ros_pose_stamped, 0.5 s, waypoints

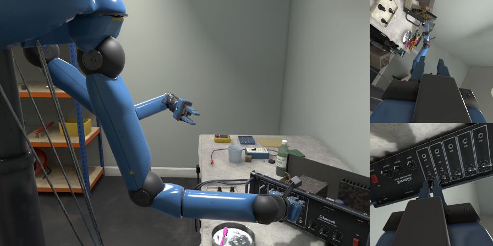R 556 -524 872, 94 4 -34, 0 99 13, 13. L 606 2 1038, -17 -97 -18, 26 -22 94, 34. Base. Camera -277 -909 1393, 65 71 -28, 74 -67 0
right_pose: {position: {x: 0.5563, y: -0.5235, z: 0.8722}, orientation: {x: 0.037, y: 0.819, z: 0.052, w: 0.570}}
right_gripper: {position: 0.0133}
left_pose: {position: {x: 0.6057, y: 0.0022, z: 1.0378}, orientation: {x: 0.765, y: 0.047, z: -0.153, w: 0.623}}
left_gripper: {position: 0.0342}
base: {forward: 0.0000, left: 0.0000, turn_left: 0.000}

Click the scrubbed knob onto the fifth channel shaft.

right_pose: {position: {x: 0.5569, y: -0.5222, z: 0.8654}, orientation: {x: 0.041, y: 0.777, z: 0.050, w: 0.626}}
right_gripper: {position: 0.0000}
left_pose: {position: {x: 0.6059, y: 0.0024, z: 1.0377}, orientation: {x: 0.765, y: 0.047, z: -0.153, w: 0.623}}
base: {forward: -0.0001, left: -0.0002, turn_left: 0.000}
